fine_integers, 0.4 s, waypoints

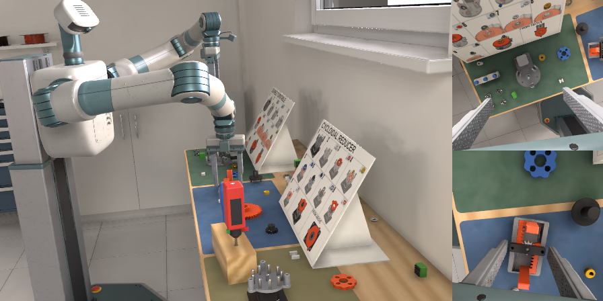R 547 -3 31, 0 0 -100, 100 -3 0, 73. L 485 321 311, 0 -1 -100, 1 -100 1, 128. Base. Camera 716 -1596 606, -10 96 -28, 99 9 -6
54705,-298,3103,22591,21815,-1,7332,48451,32054,31117,31365,148,19,12800,0,0,0

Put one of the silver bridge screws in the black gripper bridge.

54278,-3328,7063,23139,21220,1,7332,48447,32043,31123,31378,149,5,12800,-4,2,3
